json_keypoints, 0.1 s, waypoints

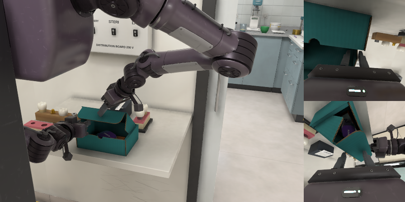R 389 -23 167, 21 61 -77, -95 33 0, 52. L 395 83 96, 98 6 -19, -7 100 -7, 26. Base. Camera -463 -454 582, 89 27 -37, 30 -95 2
{"right": {"points": [363.4, -95.7, 259.1, 422.6, -34.4, 167.3, 354.5, -10.8, 167.4]}, "left": {"points": [277.4, 76.6, 118.7, 393.4, 106.3, 94.3, 396.6, 60.5, 97.3]}, "base": [0.0, 0.0, 0.000]}

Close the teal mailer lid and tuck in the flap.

{"right": {"points": [363.0, -95.6, 258.9, 422.2, -34.3, 167.0, 354.1, -10.8, 167.0]}, "left": {"points": [273.4, 76.5, 119.0, 389.4, 106.0, 94.4, 392.6, 60.3, 97.5]}, "base": [0.4, -0.2, 0.000]}
